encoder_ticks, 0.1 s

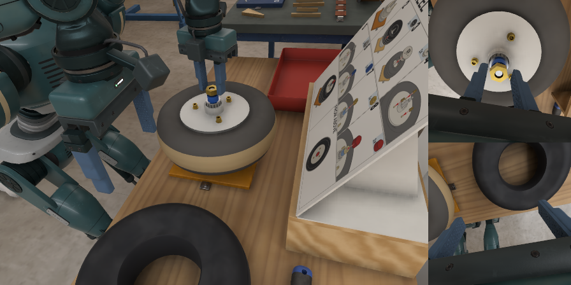R joints 139 48 -124 91 -60 96 -146, 457 -297 266, 1 -1 -100, 0 -100 1, 110. L joints 130 1 -124 75 -41 76 127, 479 -13 202, 0 0 -100, 96 -29 0, 35. Torso joints 260. Base. Camera 685 -541 529, -29 70 -65, 95 30 -10
3633,2599,641,3081,1365,3138,391,110,3527,2063,632,2897,1580,2914,3494,35,260,0,0,2048

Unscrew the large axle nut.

3633,2599,641,3082,1365,3138,391,110,3504,2077,668,2896,1541,2932,3249,35,260,0,0,2048
